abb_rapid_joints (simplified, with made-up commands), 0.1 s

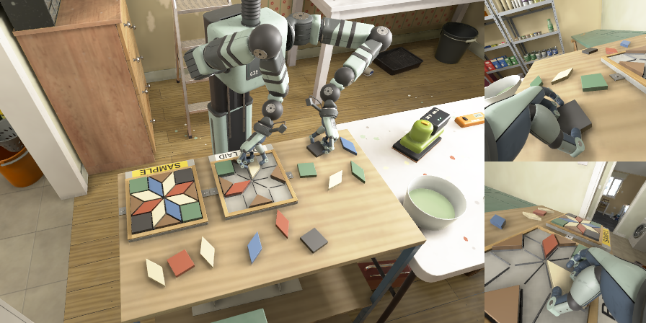R joints 128 -12 39 131 70 -10 149, 389 -213 25, 53 -16 -83, -29 -96 0, 27, tips 13 12 91, 14 66 92, 5 37 62, -8 34 54. L joints 90 48 72 131 30 38 -19, 431 34 11, -3 -58 -82, -100 4 0, 32, tips 13 -8 93, 13 -69 93, 5 -36 58, -8 -34 52. Torso joints 792. Base. Camera 1001 -659 874, -57 37 -73, 55 83 -1
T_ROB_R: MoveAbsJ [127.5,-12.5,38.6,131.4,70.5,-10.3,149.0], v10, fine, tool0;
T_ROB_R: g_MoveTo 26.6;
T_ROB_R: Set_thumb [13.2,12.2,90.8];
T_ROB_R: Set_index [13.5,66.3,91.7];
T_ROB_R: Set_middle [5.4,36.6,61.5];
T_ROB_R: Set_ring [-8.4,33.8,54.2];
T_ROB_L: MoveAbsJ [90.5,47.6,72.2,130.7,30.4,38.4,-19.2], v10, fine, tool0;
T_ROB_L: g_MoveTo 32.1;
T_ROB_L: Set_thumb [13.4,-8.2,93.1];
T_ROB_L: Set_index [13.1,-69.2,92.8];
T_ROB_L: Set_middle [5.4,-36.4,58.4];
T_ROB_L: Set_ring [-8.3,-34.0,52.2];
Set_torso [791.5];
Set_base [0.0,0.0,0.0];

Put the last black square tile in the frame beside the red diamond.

T_ROB_R: MoveAbsJ [129.5,-11.5,38.7,130.5,70.5,-11.3,146.0], v80, fine, tool0;
T_ROB_R: g_MoveTo 34.1;
T_ROB_R: Set_thumb [12.1,6.2,93.8];
T_ROB_R: Set_index [12.5,72.8,94.7];
T_ROB_R: Set_middle [5.4,36.6,62.2];
T_ROB_R: Set_ring [-8.4,33.6,55.2];
T_ROB_L: MoveAbsJ [90.5,47.6,72.2,130.8,30.5,38.5,-19.2], v10, fine, tool0;
T_ROB_L: g_MoveTo 16.7;
T_ROB_L: Set_thumb [12.9,-14.2,92.2];
T_ROB_L: Set_index [13.6,-63.7,91.3];
T_ROB_L: Set_middle [5.4,-36.4,56.7];
T_ROB_L: Set_ring [-8.3,-34.0,50.8];
